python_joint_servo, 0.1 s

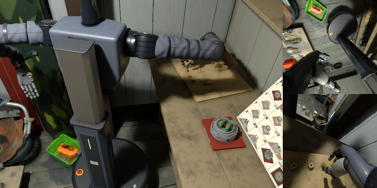R joints 62 65 -81 73 -57 71 83, 483 -393 864, 0 0 -100, -4 100 0, 11, tips 15 28 124, 15 66 125, 6 44 74, -10 41 66, -21 39 60. L joints 75 122 -126 118 105 -81 37, 11 377 912, -63 -77 -9, -1 -11 99, 96, tips 15 12 123, 21 -106 124, 4 -106 125, -13 -107 122, -28 -104 102. Torso joints 732. Base. Camera -802 -437 1798, 70 19 -69, 25 -97 -1
right.servo_j([1.089, 1.141, -1.421, 1.274, -0.995, 1.245, 1.442])
right.gripper.move(0.011)
right.move_thumb(0.015, 0.028, 0.124)
right.move_index(0.015, 0.066, 0.125)
right.move_middle(0.006, 0.044, 0.074)
right.move_ring(-0.010, 0.041, 0.066)
right.move_little(-0.021, 0.039, 0.060)
left.servo_j([1.315, 2.137, -2.201, 2.064, 1.841, -1.422, 0.646])
left.gripper.move(0.096)
left.move_thumb(0.015, 0.012, 0.123)
left.move_index(0.021, -0.106, 0.124)
left.move_middle(0.004, -0.106, 0.125)
left.move_ring(-0.013, -0.107, 0.122)
left.move_little(-0.028, -0.104, 0.102)
torso.move(0.732)
base.move(0.000, 0.000, 0.000)

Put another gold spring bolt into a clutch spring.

right.servo_j([1.061, 1.117, -1.425, 1.238, -0.993, 1.231, 1.409])
right.move_thumb(0.014, 0.028, 0.124)
right.move_index(0.015, 0.065, 0.125)
right.move_ring(-0.010, 0.041, 0.065)
left.servo_j([1.315, 2.138, -2.202, 2.064, 1.841, -1.421, 0.645])
